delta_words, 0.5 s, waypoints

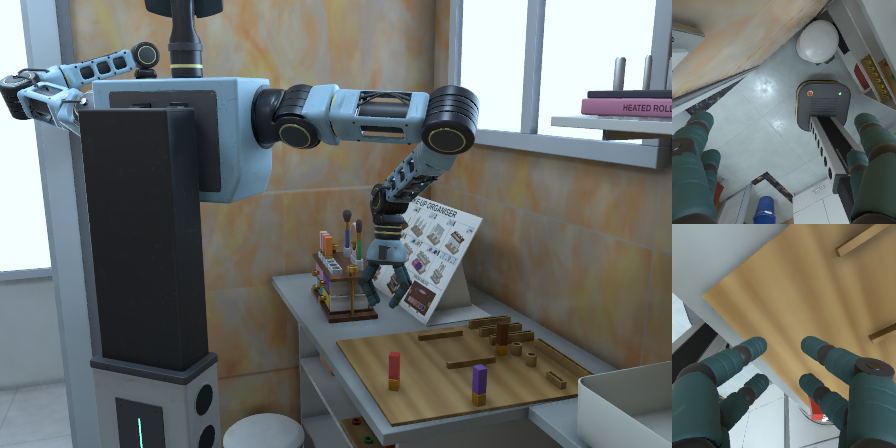R 102 439 1225, -6 98 -18, 96 0 -29, 27, tips 18 -21 131, 19 22 131, -19 21 131, -19 -22 131. L -496 117 1588, 0 100 0, 93 0 -36, 112, tips 19 66 131, 19 -66 131, -19 -66 131, -19 66 131. Base. Camera 568, 0 21 98, 100 1 0

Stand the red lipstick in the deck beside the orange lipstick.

R down 18 near 183 tipnear 1 cw 2t500500500i500500500m500500500r500500500 L near 1 tipaway 0 B500500500
